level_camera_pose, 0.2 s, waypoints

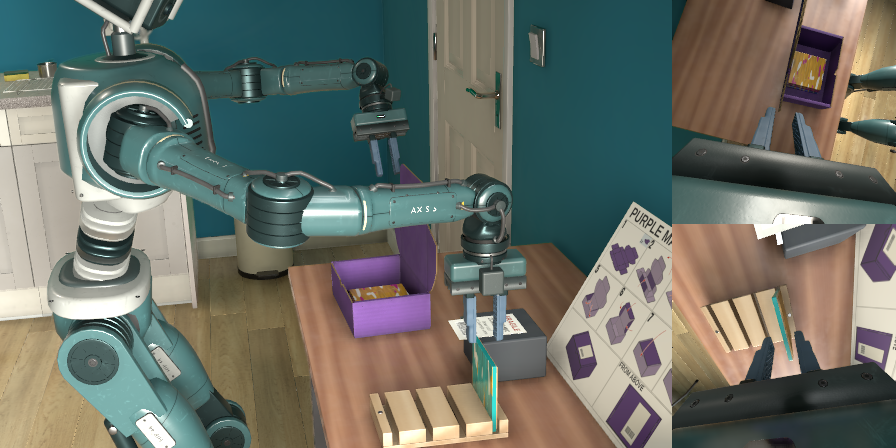R 192 614 1275, 0 100 0, 99 0 12, 30. L 82 524 1879, 12 86 -49, -98 3 -20, 26. Base. Camera 1520, -2 32 95, 100 5 0
R548653569500600500599500512030 L521631720512586451402503480026 B500500500

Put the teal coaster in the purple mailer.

R548661569500600500599500512030 L520631720
